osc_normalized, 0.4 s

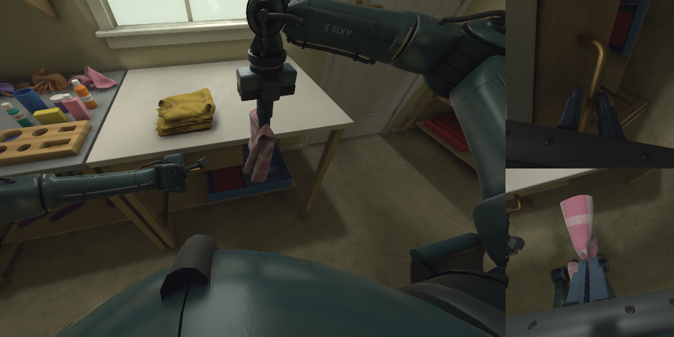R 476 -137 954, 0 0 -100, 0 -100 0, 3. L 586 109 717, 71 -1 -71, -71 1 -71, 21. Base. Head -14 48. Camera 105 -19 1226, 64 -16 -75, -24 -97 0

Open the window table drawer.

[0.000, 0.000, 0.000, 0.000, 0.000, 0.000, 0.99, -0.011, 0.001, -0.002, 0.000, 0.000, 0.000, 1.00, 0.000, 0.000, 0.000, 0.000, 0.000]
